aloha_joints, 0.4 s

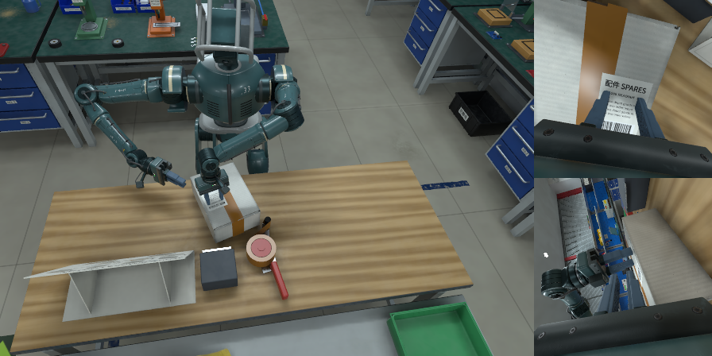R joints 86 89 -119 128 34 24 -58, 389 -189 144, 53 84 -9, -7 -6 -100, 13. L joints 112 -3 -115 80 -67 71 96, 451 -68 118, 7 3 -100, 36 -93 0, 42. Torso joints 335. Base. Camera 1172 9 1167, -61 10 -79, 9 99 5
[1.955, -0.052, -2.003, 1.401, -1.164, 1.235, 1.682, 0.38, 1.499, 1.545, -2.078, 2.235, 0.590, 0.415, -1.009, 0.12, 0.335, 0.000, 0.000, 0.000]

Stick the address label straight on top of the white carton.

[1.955, -0.053, -2.001, 1.399, -1.162, 1.239, 1.680, 0.38, 1.500, 1.545, -2.077, 2.233, 0.587, 0.415, -1.003, 0.12, 0.335, 0.000, 0.000, 0.000]
